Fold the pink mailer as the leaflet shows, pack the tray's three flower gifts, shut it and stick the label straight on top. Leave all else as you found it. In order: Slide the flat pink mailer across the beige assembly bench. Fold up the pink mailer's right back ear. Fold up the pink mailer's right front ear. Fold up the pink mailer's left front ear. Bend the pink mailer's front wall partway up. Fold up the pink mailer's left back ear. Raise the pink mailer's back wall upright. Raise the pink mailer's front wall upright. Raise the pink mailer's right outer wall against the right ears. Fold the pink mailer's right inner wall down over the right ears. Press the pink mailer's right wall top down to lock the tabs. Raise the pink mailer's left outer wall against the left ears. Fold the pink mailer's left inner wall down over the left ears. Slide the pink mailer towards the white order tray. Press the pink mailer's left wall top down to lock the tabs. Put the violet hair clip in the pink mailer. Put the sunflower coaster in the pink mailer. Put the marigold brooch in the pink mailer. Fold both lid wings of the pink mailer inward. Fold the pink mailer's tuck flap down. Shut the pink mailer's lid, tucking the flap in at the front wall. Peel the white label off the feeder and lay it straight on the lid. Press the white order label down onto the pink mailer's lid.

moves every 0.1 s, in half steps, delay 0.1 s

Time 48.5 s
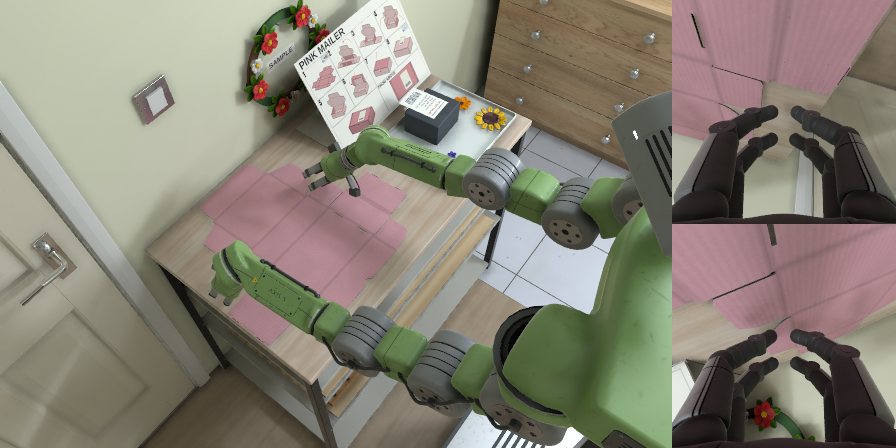C555 R463801499443578525431472433014t518485647i518515646m482515647r482485647e558731437 L411802422470590532450514414013t518515647i518486646m482485646r482515646e494741358

R555496525512484461500 L496500506487520513500
R531494510507492480500
R512496499 L504498498498502502500
R504498494500502498500
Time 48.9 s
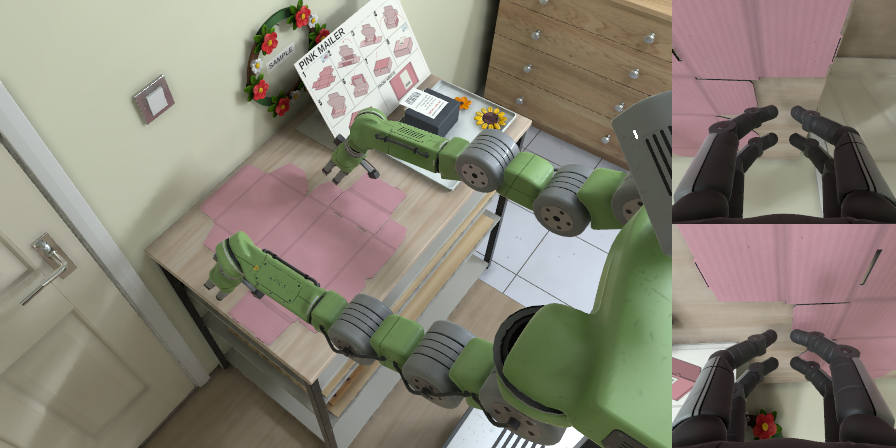C555 R475802505465590527437499422014t518485647i518515646m482515647r482485647e556724441 L409803424466590528437500422013t518515647i518486646m482485646r482515646e493738361

hold
hold
hold
hold
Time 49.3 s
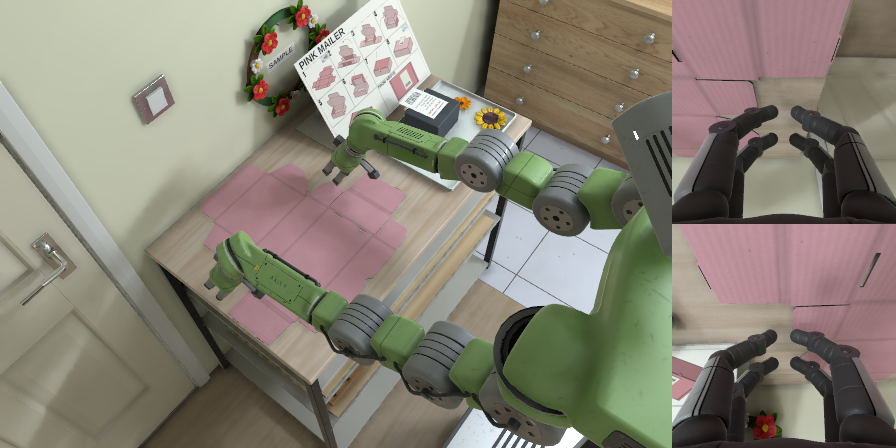C555 R475802505466590528437500423014t518485647i518515646m482515647r482485647e555724441 L409802424466590528437500423013t518515647i518486646m482485646r482515646e493738361

R506496498 L506496498
R506496496 L506494496
R506496496
hold
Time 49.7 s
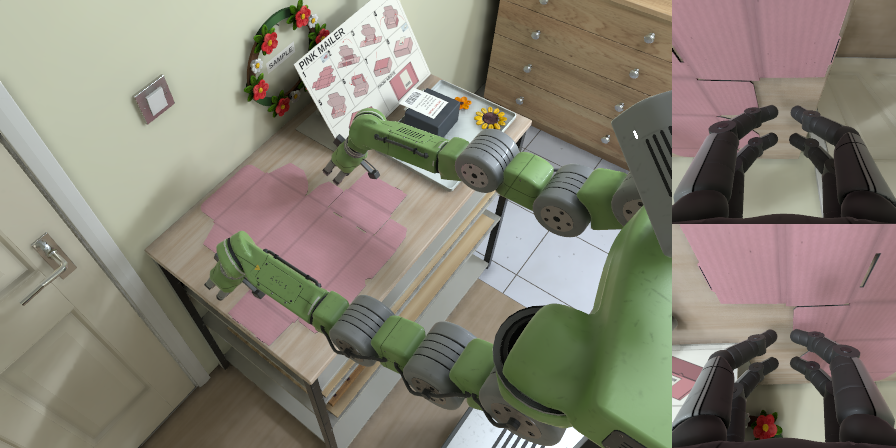C555 R475802505466590528437500423014t518485647i518515646m482515647r482485647e555724441 L410802424466590528437500422013t518515647i518486646m482485646r482515646e493739360

hold
hold
R514514507e504516508 L517516509e496496504
R525532517e509532512 L525532519e507498514
R523538513e507534510 L521536513e503496510
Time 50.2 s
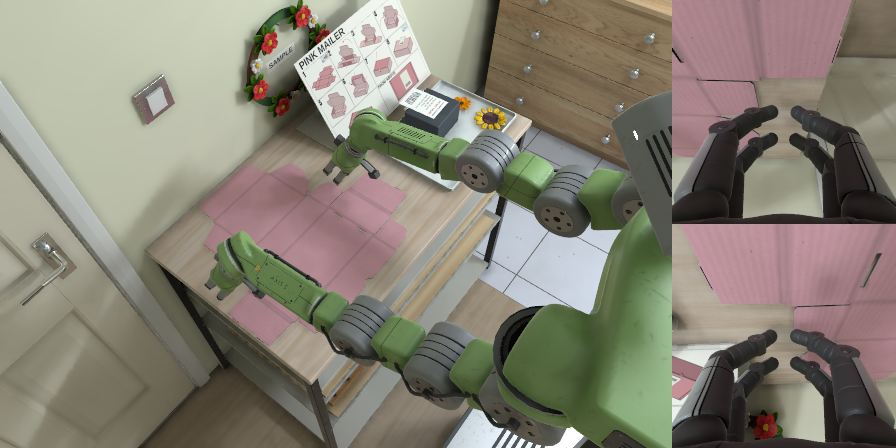C555 R476803506466590528437500423014t518485647i518515646m482515647r482485647e556725441 L410803425466590528437500422013t518515647i518486646m482485646r482515646e494739361

R512532503 L510530503e496494506
R513518489e512538491 L513518489e506512496
R523504477e529556476 L523504479e521536483
R538502466t500499500e540560466 L536500468e535552472
